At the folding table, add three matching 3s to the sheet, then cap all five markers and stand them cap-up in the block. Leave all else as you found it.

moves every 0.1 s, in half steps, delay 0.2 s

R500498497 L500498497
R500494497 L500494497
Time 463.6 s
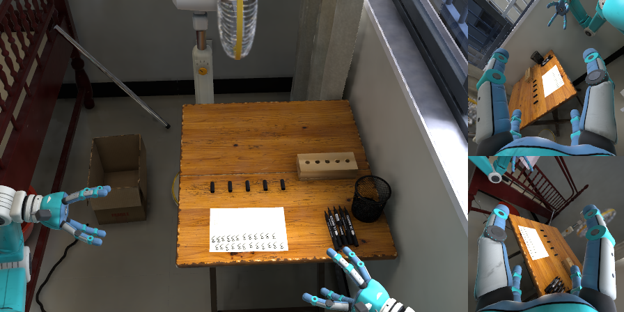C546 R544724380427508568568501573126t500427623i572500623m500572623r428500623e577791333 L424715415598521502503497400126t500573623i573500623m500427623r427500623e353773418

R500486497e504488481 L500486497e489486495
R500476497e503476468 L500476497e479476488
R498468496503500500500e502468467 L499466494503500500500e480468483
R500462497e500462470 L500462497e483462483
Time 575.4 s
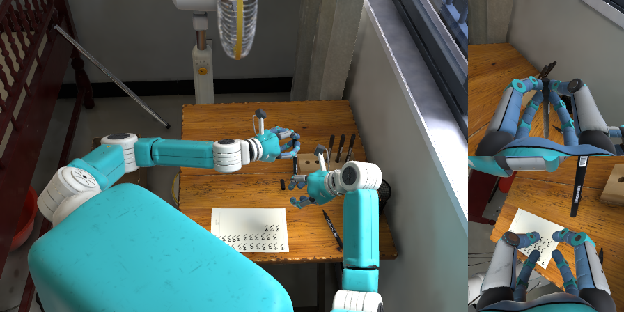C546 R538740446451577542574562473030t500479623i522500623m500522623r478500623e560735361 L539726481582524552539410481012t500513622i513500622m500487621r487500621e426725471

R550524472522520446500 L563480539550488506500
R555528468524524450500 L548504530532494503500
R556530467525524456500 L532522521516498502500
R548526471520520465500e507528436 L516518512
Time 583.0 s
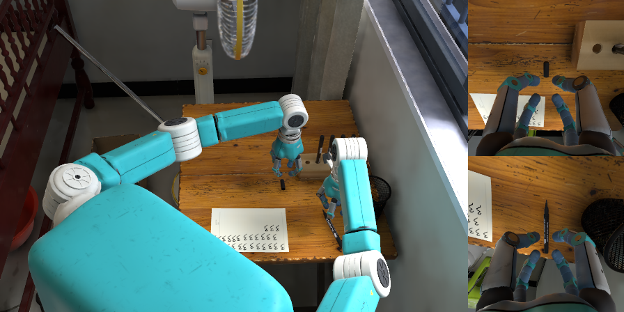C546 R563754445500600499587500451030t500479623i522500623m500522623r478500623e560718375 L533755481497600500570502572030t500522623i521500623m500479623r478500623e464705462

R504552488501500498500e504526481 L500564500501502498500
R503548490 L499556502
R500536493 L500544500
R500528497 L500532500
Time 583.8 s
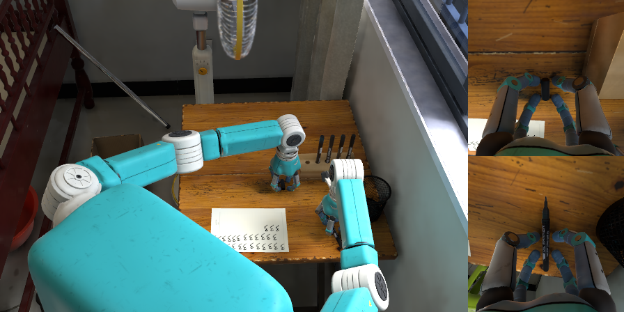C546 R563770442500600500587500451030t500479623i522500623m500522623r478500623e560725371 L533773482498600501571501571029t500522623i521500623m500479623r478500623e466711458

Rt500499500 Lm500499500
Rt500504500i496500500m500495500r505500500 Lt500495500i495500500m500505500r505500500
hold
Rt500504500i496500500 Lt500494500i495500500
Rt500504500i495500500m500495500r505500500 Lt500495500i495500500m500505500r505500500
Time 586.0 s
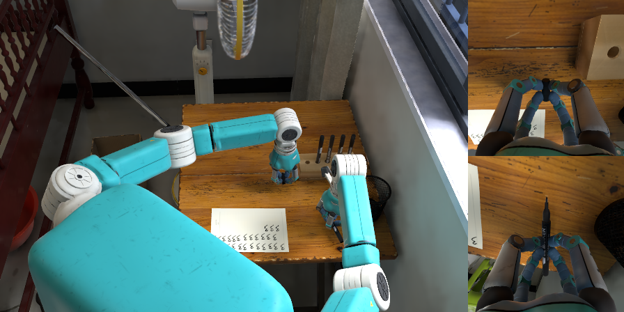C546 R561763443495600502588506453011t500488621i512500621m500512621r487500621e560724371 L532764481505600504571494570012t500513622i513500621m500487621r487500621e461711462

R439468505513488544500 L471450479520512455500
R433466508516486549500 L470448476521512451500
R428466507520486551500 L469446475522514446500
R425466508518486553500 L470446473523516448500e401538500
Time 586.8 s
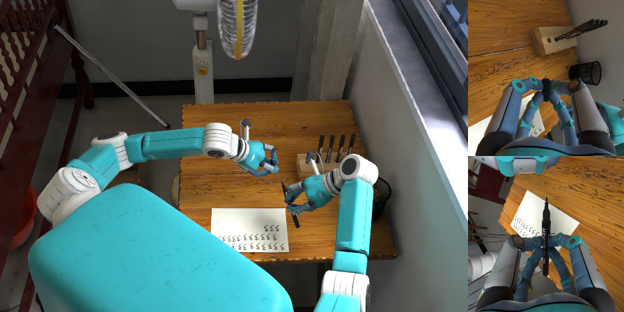C546 R532749446431571514567571478011t500488621i512500621m500512621r487500621e553730371 L522742472570567524553428545012t500513622i513500621m500487621r487500621e419725472

R476482512505496516500 L480466483516510465500
R490490507 L489480492509506481500
R497496500502500501500
hold
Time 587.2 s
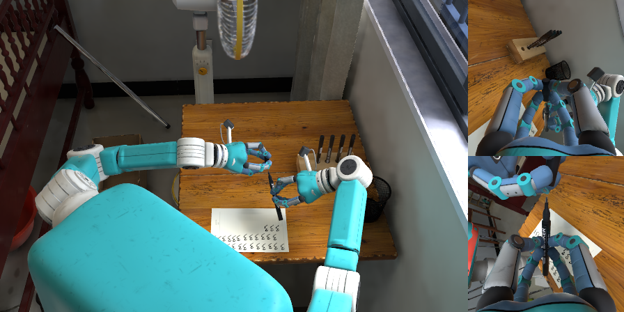C546 R524744449418555514553583486011t500488621i512500621m500512621r487500621e549730373 L518734468589540524532410530012t500513622i513500621m500487621r487500621e403731467

R498498499
hold
hold
L501500498
hold
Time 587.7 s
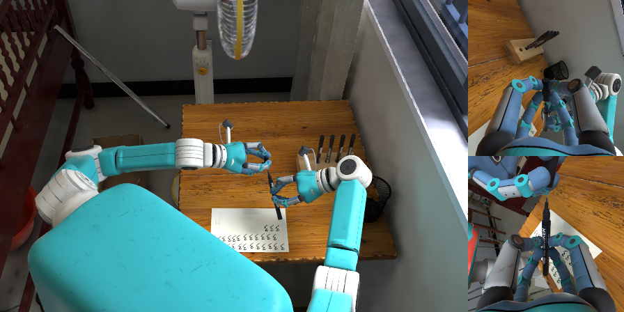C546 R524744449418555515553584487011t500488621i512500621m500512621r487500621e548730373 L518733468589539524531410530012t500513622i513500621m500487621r487500621e401731466

hold
hold
R496488512
R494478523
R491478523
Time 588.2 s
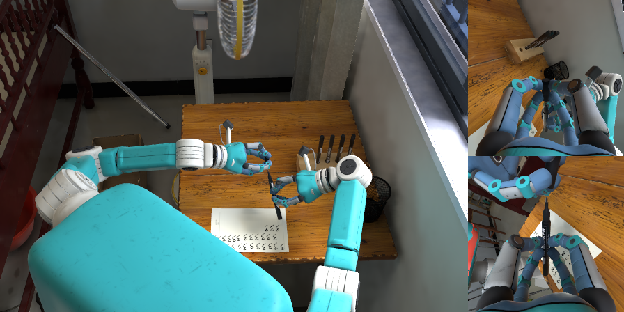C546 R523744449418555515553584487011t500488621i512500621m500512621r487500621e548730373 L518734468589539524531410530012t500513622i513500621m500487621r487500621e402731466

R494484515
R500492510500502500500
R504496505497504500500
R502496501495508504500
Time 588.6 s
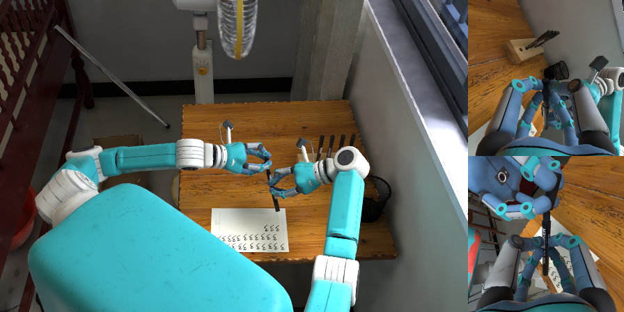C546 R522740454418555515553584487011t500488621i512500621m500512621r487500621e548724377 L518734468589539524531410530012t500513622i513500621m500487621r487500621e402731466

R498496499493512507500
R490494497489520512500 L498498499
R484488498486526512500
R487486508491518509500
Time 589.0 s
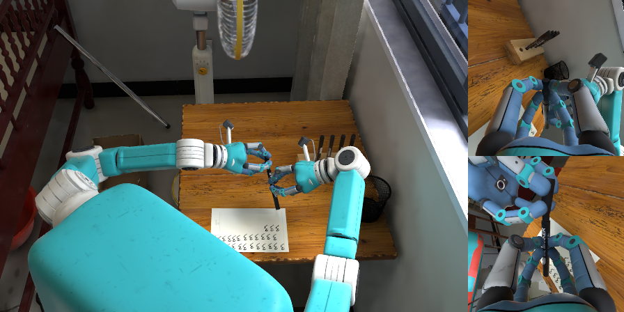C546 R522740454417553517550584481011t500488621i512500621m500512621r488500621e548725377 L518734468589539524531410530012t500513622i513500621m500487621r487500621e402732466

R493484517
R498484520
R498482520
R498484516
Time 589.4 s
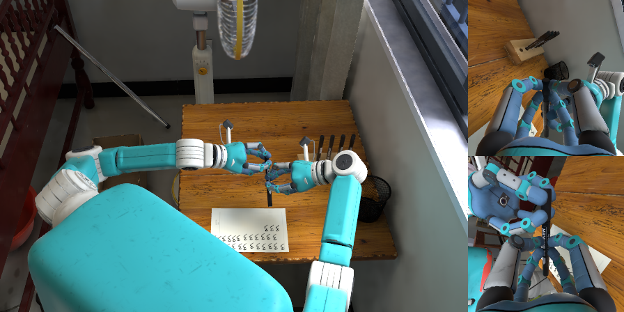C546 R520738456416549524542586469011t500488621i512500621m500512621r487500621e546728376 L518734469589539524531410530012t500513622i513500621m500487621r487500621e402731466

R499488509 L499502487497502500500
R500494497
R499500484502502501500
R499504482 L499504487
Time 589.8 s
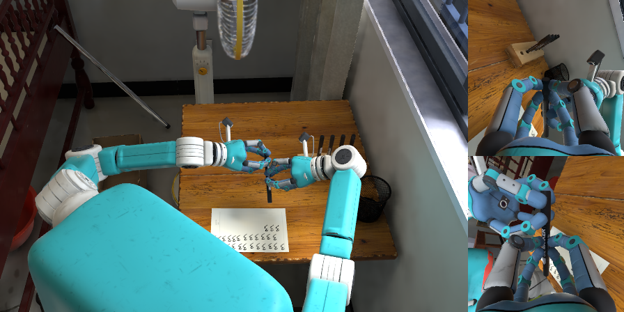C546 R520737458416549523542585469011t500488621i512500621m500512621r488500621e546725377 L518733470589538525531410530012t500513622i513500622m500487621r487500621e402731467

R499506484
R500504490
R500500493
hold
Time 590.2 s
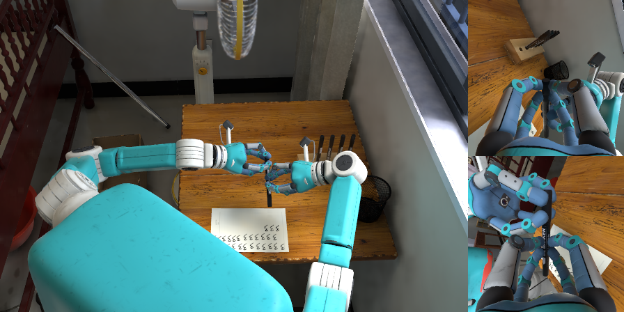C546 R520738455416549525541586469011t500488621i512500621m500512621r488500621e545730375 L518734468589539523531410530012t500513622i513500622m500487621r487500621e402732466

hold
R500498497t500516490i477499485m499477484r523499485
R500498500t500506497i492500496m500491496r508500496
Rt500499500i501500500m500501500r499500500 Lm501530477
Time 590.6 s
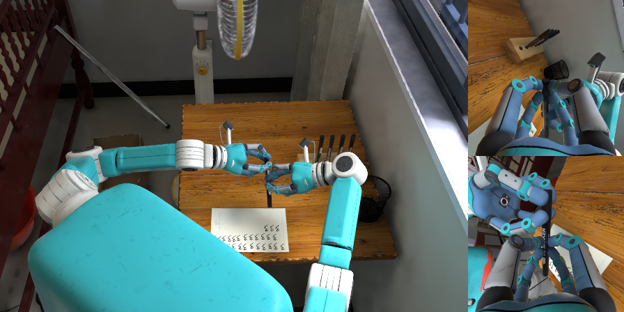C546 R520738455416549525541586469011t500488621i512500621m500512621r488500621e545730374 L518734468589539523531410530012t500513622i513500622m500487621r487500621e402732466

Rt500498500i502500500m500502500r498500500
Rt500498499i502500499m500503499r497500499 Lm501530477
R502496497t500497499i503500499m500503499r497500499 Lm501530477
R519490487t500493501i507500501m500508501r493500501 Lm501530477
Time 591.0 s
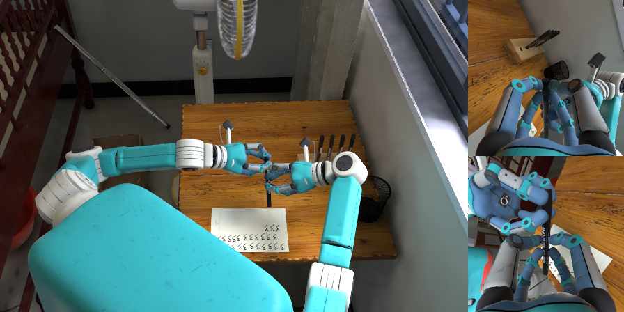C546 R520738455416549524541586469016t500485622i515500622m500514622r485500622e545729375 L518734468589539524531410530012t500513622i513500622m500487621r487500621e402732466

R538482475501500498500t500496501i505500501m500506501r495500501 L502494501503500500500m501530477
R546480471504506491500t500497501i503500501m500504501r497500501e529514477 L519488511518496503500m501530477
R543482475507512480500t500499501i501500501m500501501r499500501 L537482524535492506500m501530477
R538486478511522468500r499500501 L550476534547490507500m501530477e564502504
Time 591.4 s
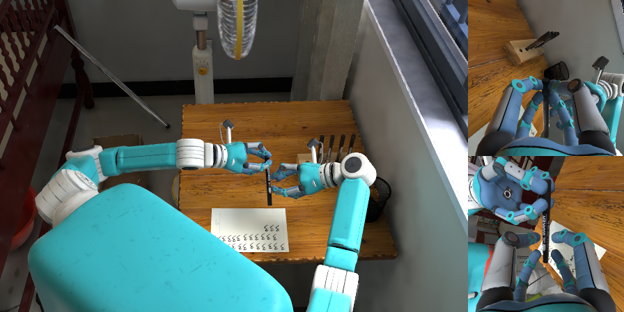C546 R526736452417550525542585469028t500480622i520500622m500521622r480500622e548730373 L519733469589538525531409528012t500513622i513500622m500487621r487500621e402731466

R533490482513530458500m500500501 L555472537554488507500m501530477e569500503
R531494485515532452500 L558472539559488508500m501530477e571494504
R531494485516532450500 L558472542559488508500m501530477e569488503
R531494485517534453500 L558472542557488509500m502530477e566486501
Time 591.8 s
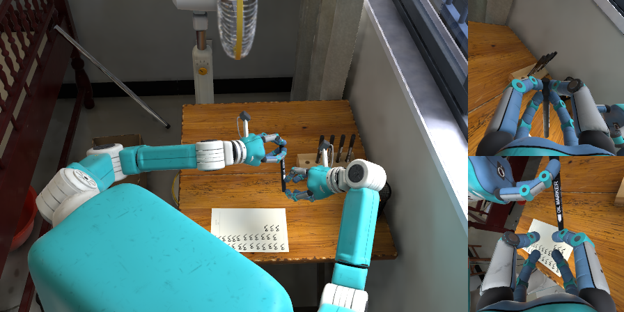C546 R535735448439566544558575467029t500479623i521500623m500521623r479500623e552736366 L530728477584530544536407496012t500513622i513500622m500487621r487500621e415731468

R531494485517534453500 L559470541557488509500m502530477
R532494486516534450500 L558474539556488508500m502530477
R531494488516532450500 L552482538550490506500m502530477
R527496487515530456500 L541502532534494505500m502530477
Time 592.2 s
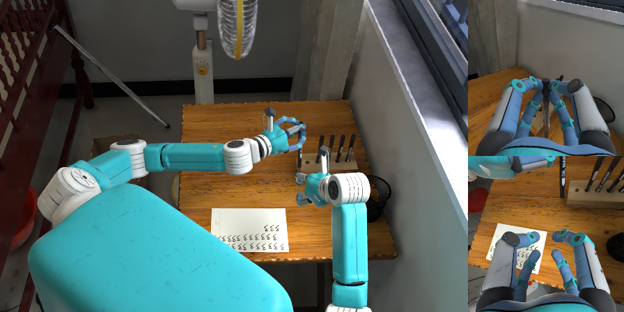C546 R543734446480574564572555459029t500479623i521500623m500521623r479500623e555742358 L543722488578512561544420460012t500513622i513500622m500487621r487500621e430728468

R521496491513524465500 L530522524516496502500m502530477
R514496495508514479500 L513520512m502530477
L503506502m502530477
L498498499500500500500m502530477
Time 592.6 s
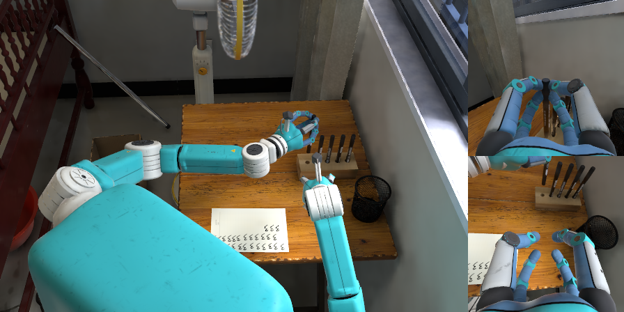C546 R549734444515568572577538449029t500479623i521500623m500521623r479500623e556745353 L552724494575501566548432445012t500513622i513500622m500487621r487500621e439727466

Lm502530477
R498498499 Lm502530477
Lm502530477
L498496499t501479486m502530477
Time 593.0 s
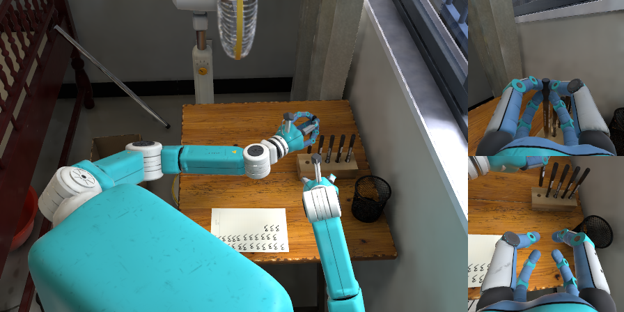C546 R550734444516567572577537448029t500479623i521500623m500521623r479500623e556745353 L552725494575501566548432445012t500513622i513500622m500487621r487500621e440727466

L497494500m502530477
Lm502530477
Lm502530477
Lm502530477
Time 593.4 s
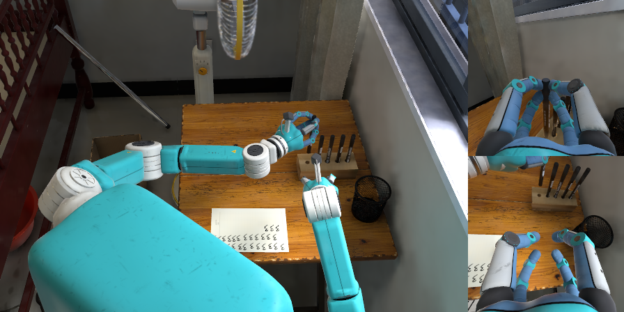C546 R550734444516567572577537448029t500479623i521500623m500521623r479500623e556745353 L551724495575501566548431445012t500513622i513500622m500487621r487500621e439727466

Lm502530477
L500502497m502530477
L501512496m502530477
L502526497m502530477
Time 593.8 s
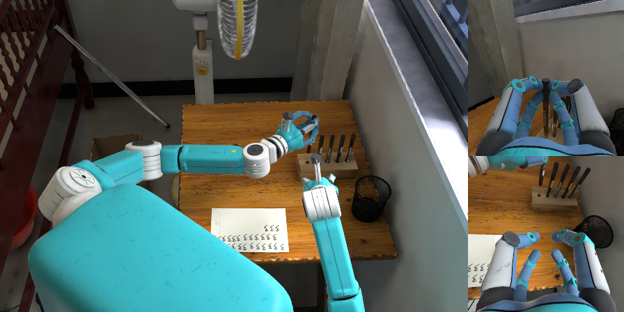C546 R549734444516567572577537448029t500479623i521500623m500521623r479500623e556745353 L552724495575501566548431445012t500513622i513500622m500487621r487500621e439727466

L501536498m502530477
L498536499m502530477
L498530499m502530477
L498524499m502530477
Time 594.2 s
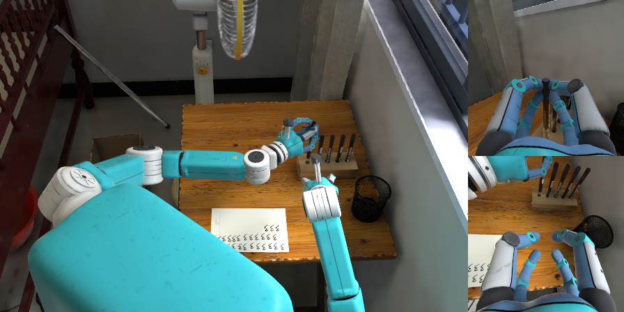C546 R550734444516567572577537448029t500479623i521500623m500521623r479500623e556745353 L552731494575501566548432445012t500513622i513500622m500487621r487500621e440729464

L501520498m502530477
L500516500m502530477
Lm502530477
Lm502530477
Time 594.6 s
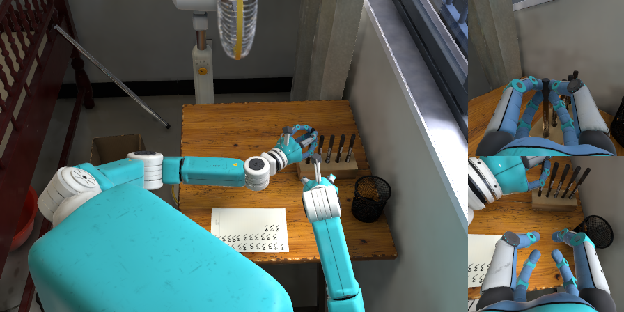C546 R549734444516567572577537448029t500479623i521500623m500521623r479500623e556745353 L552737494575501566548431445012t500513622i513500622m500487621r487500621e440732462

Lm502530476
Lm502530476
L498502499m502530477
L498514499m502530477
L498524499m502530477
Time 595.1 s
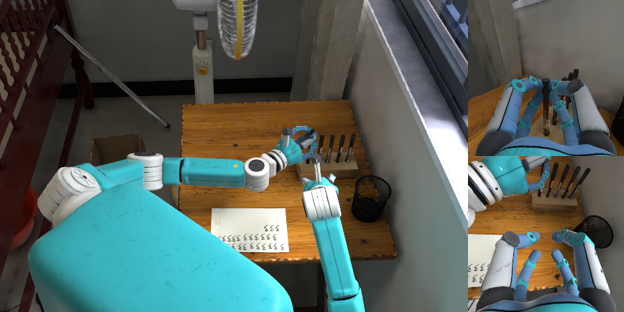C546 R550734444516567572577537448029t500479623i521500623m500521623r479500623e556745353 L552738494576501566548431445012t500513622i513500622m500487621r487500621e440733462

L498524499m502530477
L498516499t500488494i483500491m501517490r517500491
L500506500t500501500i499500500m500501500r501500500
Lt500501500i501500500m500499500r499500500
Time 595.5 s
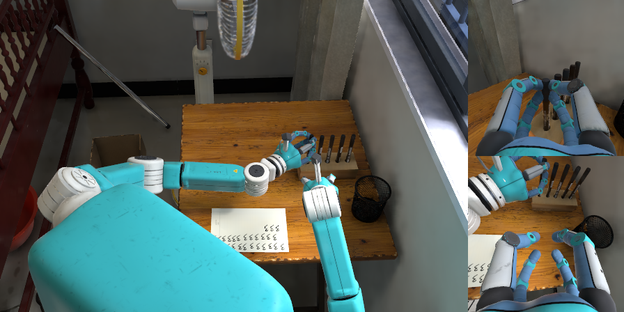C546 R550734444516567572577537448029t500479623i521500623m500521623r479500623e556745353 L552743494576501566548431445012t500513622i513500622m500487621r487500621e440735460

Lt500502499i502500499m500498499r498500499
L498498499t500502499i503500499m500497499r497500499
Lt500506500i506500500m500493500r494500500
Lt500508501i508500501m500492501r492500501
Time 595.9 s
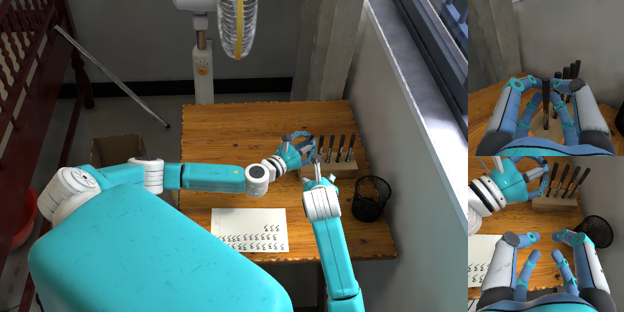C546 R549734444516567572577537448029t500479623i521500623m500521623r479500623e556745353 L552743494576501566548431445018t500516622i516500622m500484622r484500622e440735460

Li506500501
Lt500503500i503500501m500497501r497500501
hold
hold
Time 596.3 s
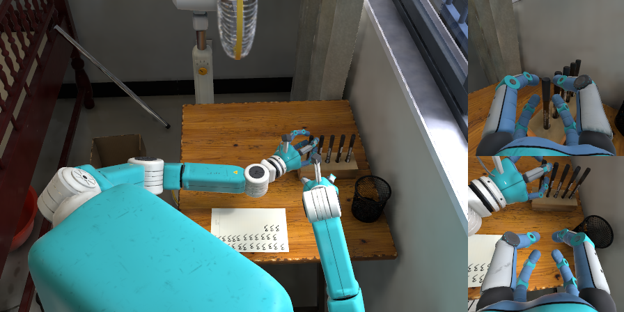C546 R550734444516567572577537448029t500479623i521500623m500521623r479500623e556745353 L552744494576501566548431445033t500524623i523500623m500477622r477500623e440735460

hold
L498496496
L493496493
L483496485
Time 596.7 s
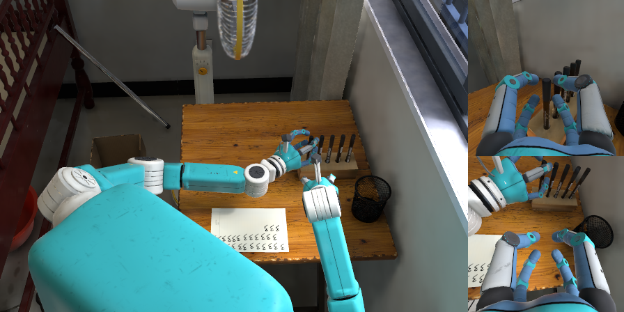C546 R550734444516567572577537448029t500479623i521500623m500521623r479500623e556745353 L552743494576501566548431445034t500524623i524500623m500476623r476500623e440735460

L470494476
L458490469496498499500t500509500i509500500m500491500r491500500
L449488468488496499500t500517500i518500500m500482500r482500500
L442484475474492498500t500516500
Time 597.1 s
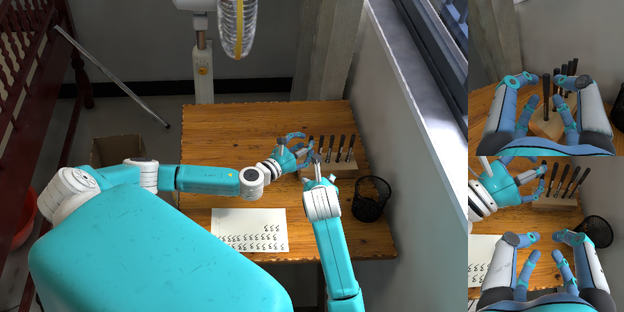C546 R550734444516567572577537448029t500479623i521500623m500521623r479500623e556745353 L547743490575501566548431446035t500524623i524500623m500476623r476500623e436736460

L434484482458488499500t500509500
L431482487450484498500e461508499
L429482488445484497500e465508497
L427482489442484498500
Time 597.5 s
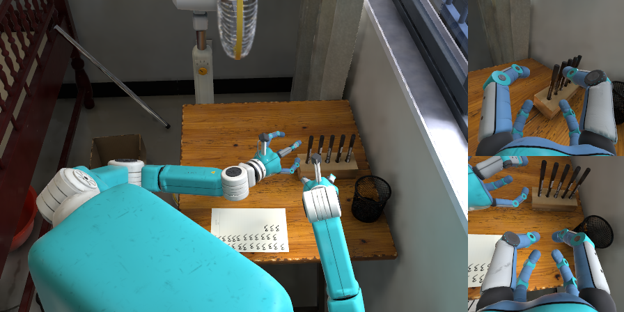C546 R549734444516567572577537448029t500479623i521500623m500521623r479500623e556745353 L534741486570517569551420468068t500541623i541500623m500459623r459500623e426738461

L425484490442482498500
L427484489442482498500
L428484490442484498500
L433484491447484498500
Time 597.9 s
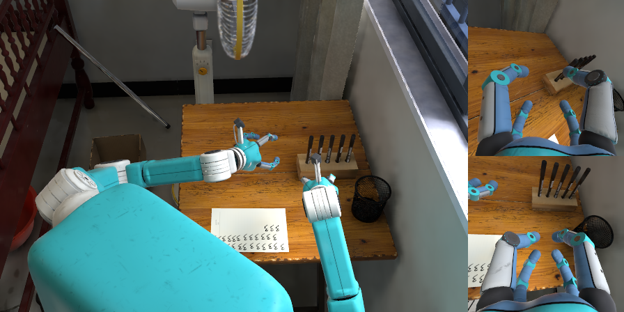C546 R549734444516567572577537448029t500479623i521500623m500521623r479500623e556745353 L517738483562545564551415512069t500541623i542500623m500458623r458500623e419739461

L440486491454486499500e485504497
L457488494468490499500
L481494496484496501500
L496496499
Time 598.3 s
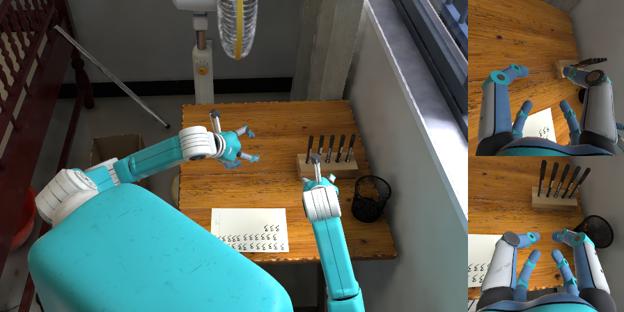C546 R549734444516567572577537448029t500479623i521500623m500521623r479500623e556745353 L504736481556566550546425548070t500541623i542500623m500458623r458500623e414739461

hold
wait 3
L501498498
hold
L500498500
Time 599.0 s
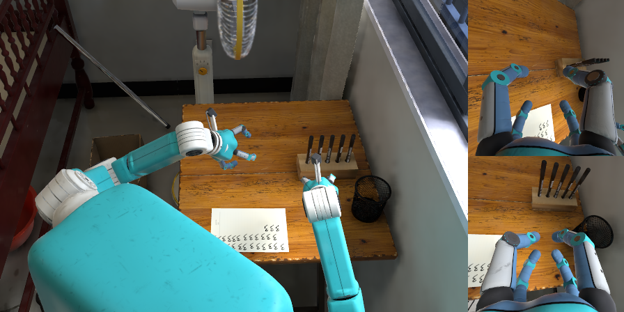C546 R549734444516567572577537448029t500479623i521500623m500521623r479500623e556745353 L502736481555568548546427551069t500541623i542500623m500458623r458500623e413739461

hold
hold
hold
hold
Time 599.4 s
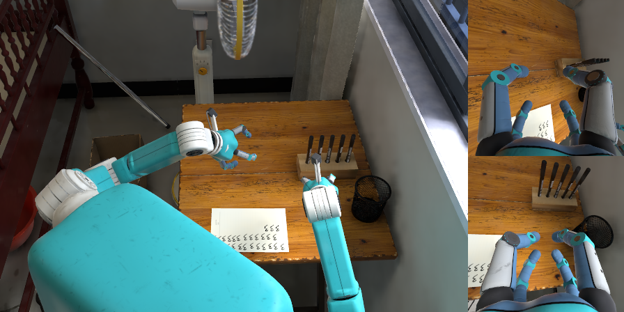C546 R549734444516567572577537448029t500479623i521500623m500521623r479500623e556745353 L502736481555568548546427551069t500541623i542500623m500458623r458500623e413739461

hold
hold
hold
hold
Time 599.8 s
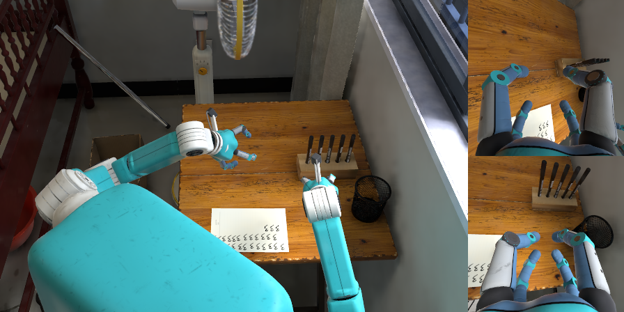C546 R549734444516567572577537448029t500479623i521500623m500521623r479500623e556745353 L502736481555568548546427551069t500541623i542500623m500458623r458500623e413739461

done
